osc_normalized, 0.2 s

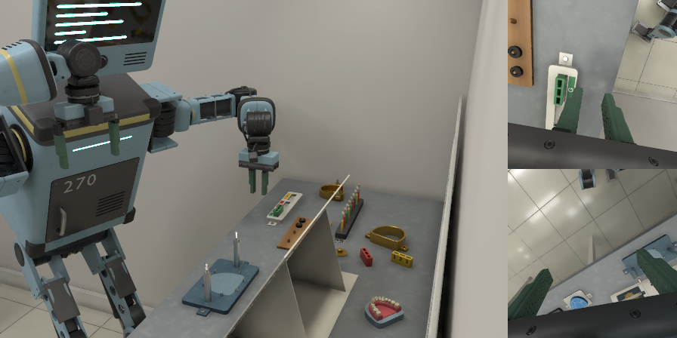R 336 -134 335, 1 0 -100, 0 100 0, 110. L 337 400 96, 1 0 -100, -94 -33 -1, 26. Base. Camera 1304 -650 693, -64 68 -35, 73 69 0

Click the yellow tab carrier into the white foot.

[0.000, 0.000, 0.000, 0.000, 0.000, 0.000, -1.00, 0.000, 0.000, 0.000, 0.000, 0.000, 0.000, 0.52, 0.316, -0.003, -0.077]
